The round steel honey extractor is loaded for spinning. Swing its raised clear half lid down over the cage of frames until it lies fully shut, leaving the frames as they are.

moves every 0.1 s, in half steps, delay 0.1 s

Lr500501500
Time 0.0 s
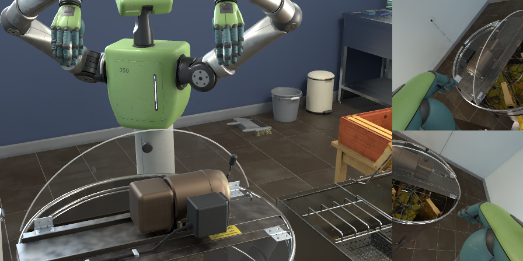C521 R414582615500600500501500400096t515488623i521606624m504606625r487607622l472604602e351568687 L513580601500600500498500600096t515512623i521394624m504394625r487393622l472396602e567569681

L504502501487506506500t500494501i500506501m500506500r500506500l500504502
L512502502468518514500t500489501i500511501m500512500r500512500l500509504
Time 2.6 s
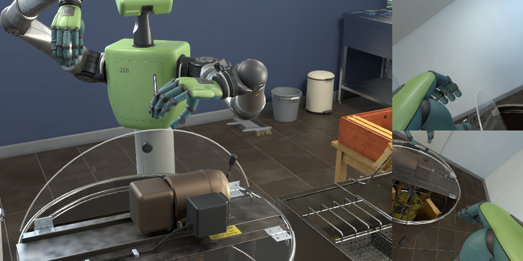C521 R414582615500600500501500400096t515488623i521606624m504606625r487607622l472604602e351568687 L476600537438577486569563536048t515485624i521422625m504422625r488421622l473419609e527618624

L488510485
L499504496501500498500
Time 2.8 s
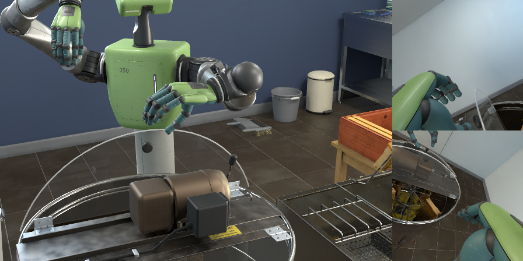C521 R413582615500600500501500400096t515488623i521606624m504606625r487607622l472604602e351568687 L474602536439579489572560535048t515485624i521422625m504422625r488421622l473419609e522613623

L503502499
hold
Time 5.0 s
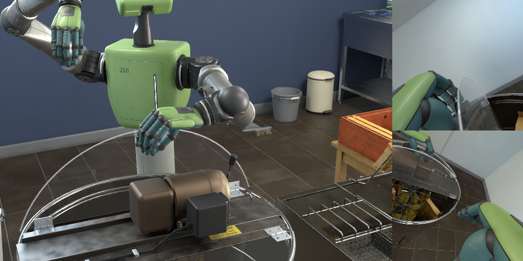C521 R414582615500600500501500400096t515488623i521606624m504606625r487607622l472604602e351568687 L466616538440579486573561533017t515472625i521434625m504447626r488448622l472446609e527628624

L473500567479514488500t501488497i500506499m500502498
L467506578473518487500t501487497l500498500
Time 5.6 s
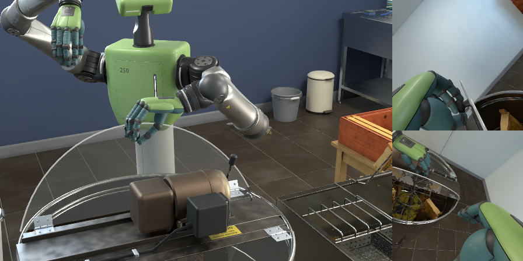C521 R414582615500600500501500400096t515488623i521606624m504606625r487607622l472604602e351568687 L456620561452583473586551502010t515467624i521434626m504449624r488446622l472444609e539639630

L469548567478514478500t502482494i499514496m500503499
L471556562479514476500
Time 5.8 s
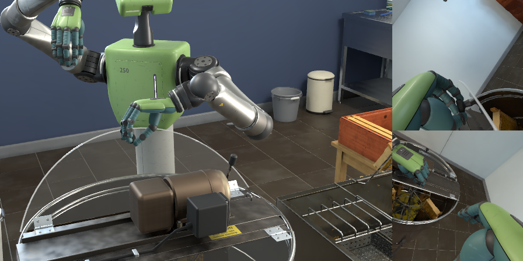C521 R414582615500600500501500400096t515488623i521606624m504606625r487607622l472604602e351568687 L453626569457585468590543493010t514466624i521434626m504449624r488446622l472444609e541641632

L472562558477512473500t503482493i499516495r500501500l500501500
L475564549479510474500t503482494i499517495r500502500
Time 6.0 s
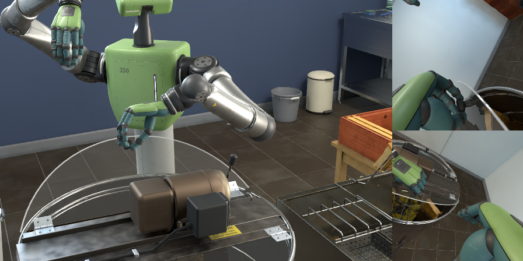C521 R414582615500600500501500400096t515488623i521606624m504606625r487607622l472604602e351568687 L451631573463585464593535487009t514466624i521433626m504450623r488446622l472444609e542642632

L480562540482508477500
L483558532486506480500
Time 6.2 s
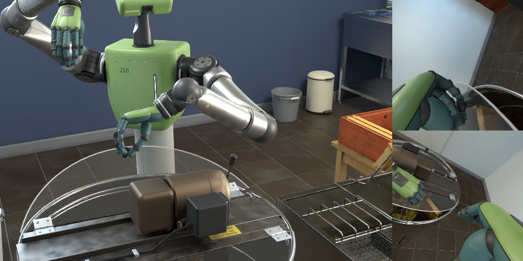C521 R414582615500600500501500400096t515488623i521606624m504606625r487607622l472604602e351568687 L448640579471585457596523481009t514465624i521433626m504451623r488447622l472445609e544645634

L487552525487504481500
L492542518491502484500i499518494m501500501
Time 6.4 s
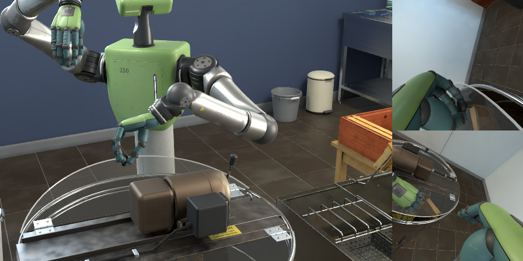C521 R414582614500600500501500400096t515488623i521606624m504606625r487607622l472604602e351568687 L447646581477585452597514479008t514465624i521433626m504451623r488447622l472445609e544646635

L495528513493502489500
L497518509
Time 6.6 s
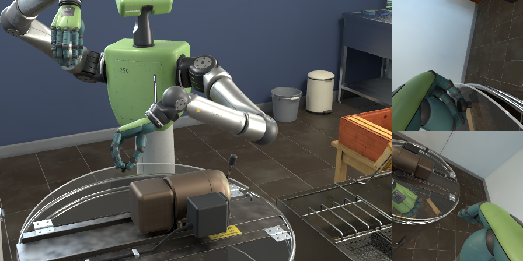C521 R414582614500600500501500400096t515488623i521606624m504606625r487607622l472604602e351568687 L446650582481584449597509478008t514465624i521433626m504451623r488448622l472445609e544646635

L499510508499500496500
L500504506
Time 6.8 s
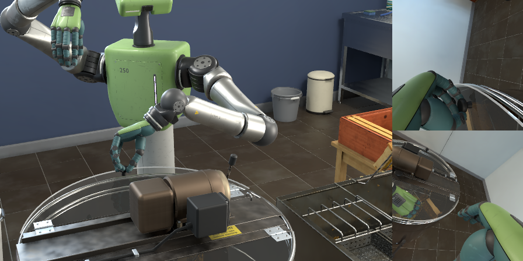C521 R414582614500600500501500400096t515488623i521606624m504606625r487607622l472604602e351568687 L446651582482584448597507478009t514465624i521433626m505451623r488448622l472445609e544647635

L500502506m500499502
hold
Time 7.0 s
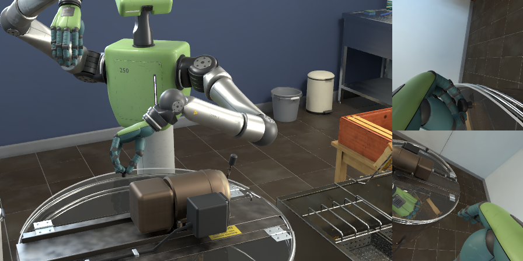C521 R414582614500600500501500400096t515488623i521606624m504606625r487607622l472604602e351568687 L446652582483584448597507478009t514466624i521433626m505451623r488448622l472445609e544647635

L500500506501500498500
L500500506t504481493i499519493m500498501
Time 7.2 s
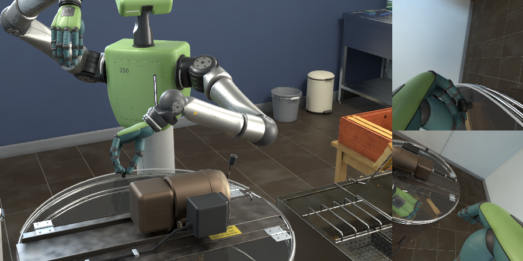C521 R414582614500600500501500400096t515488623i521606624m504606625r487607622l472604602e351568687 L446652582483584448597506478008t514466624i521433626m504451624r488448622l472445609e544647635

hold
L503500505502502501500
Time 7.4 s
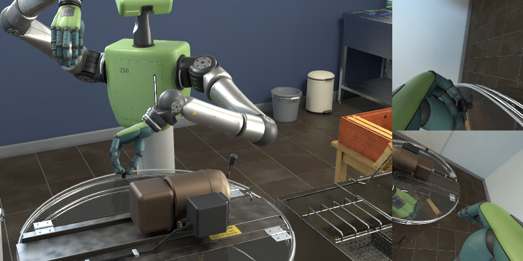C521 R414582614500600500501500400096t515488623i521606624m504606625r487607622l472604602e351568687 L446652582484583447597505478009t514466624i522433626m504451623r488448622l472445609e544647635

L502500507
L500500506501500498500
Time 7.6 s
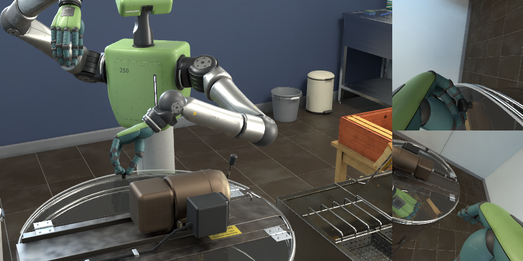C521 R414582614500600500501500400096t515488623i521606624m504606625r487607622l472604602e351568687 L446653582483583447597505478009t514465624i522433626m504451623r488448622l472445609e544647635

L500500506
L500500506t505482493m500497502
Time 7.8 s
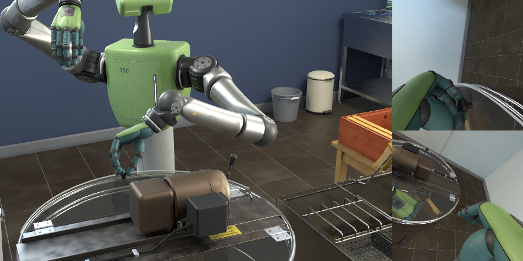C521 R414582614500600500501500400096t515488623i521606624m504606625r487607622l472604602e351568687 L446653582484583447597504478009t514465624i522433626m504451623r488448622l472445609e544647635

L500500506
L500500506
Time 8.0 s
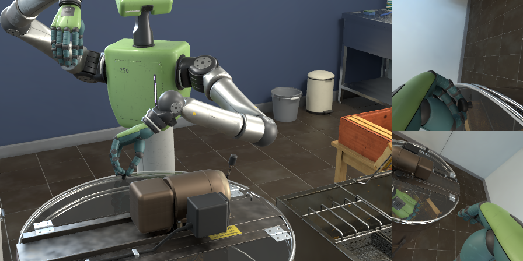C521 R414582614500600500501500400096t515488623i521606624m504606625r487607622l472604602e351568687 L446653582484583447597504478009t514465624i522433626m504451623r488448622l472445609e544647635

L500500506501502498500
L500500506
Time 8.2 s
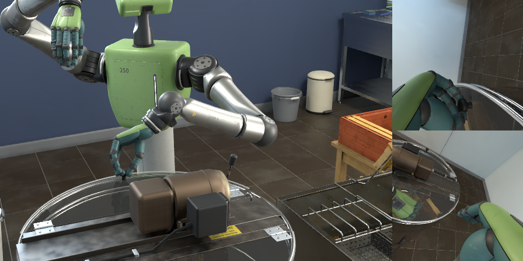C521 R414582614500600500501500400096t515488623i521606624m504606625r487607622l472604602e351568687 L446654582485583446597504478008t514465624i522433626m504451623r488448622l472445609e544647635

L500500506
L500502506
L500504506503500499500
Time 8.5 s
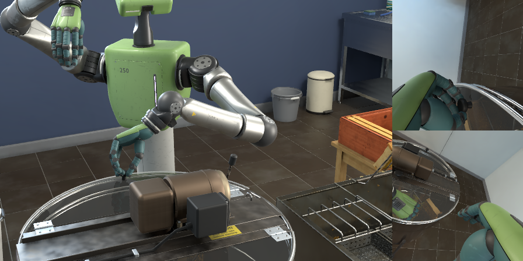C521 R414582614500600500501500400096t515488623i521606624m504606625r487607622l472604602e351568687 L446654582485583446597503478008t514465624i522433626m504451623r488448622l472445609e544647635

Li499520493m499496503
L500506506503500499500
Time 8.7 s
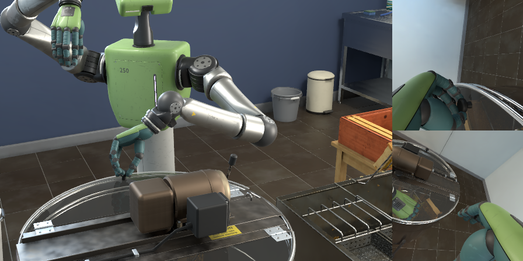C521 R414582614500600500501500400096t515488623i521606624m504606625r487607622l472604602e351568687 L446654582486583446597503478008t514465623i522433626m504451623r488448622l472445609e544647635

hold
L499508508
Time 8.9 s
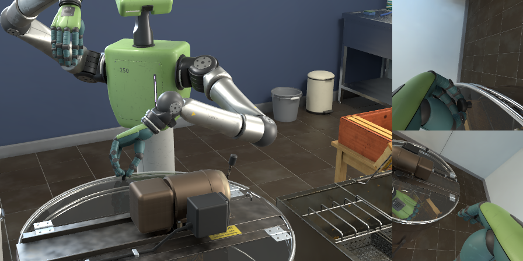C521 R414582614500600500501500400096t515488623i521606624m504606625r487607622l472604602e351568687 L446654582486583445598502478008t514465623i522433626m504451624r488448622l472445609e544647635

L499508508503502499500
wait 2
L500508506t504490497i499511497m500498501
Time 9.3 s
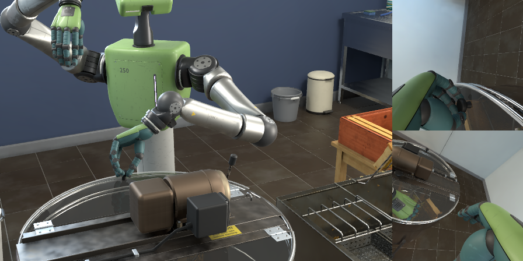C521 R414582615500600500501500400096t515488623i521606624m504606625r487607622l472604602e351568687 L446654582486582445597502478009t514466624i522432626m504451624r488448622l472445609e544647635

L499508504t500499500i500501500m500499500
L499508504503500499500t500501500i500499500r500499500l500499500
Lt500501500i500499500m500497501r500498500l500498500
Lt501502500i500498500m500496501r500497500l500497500
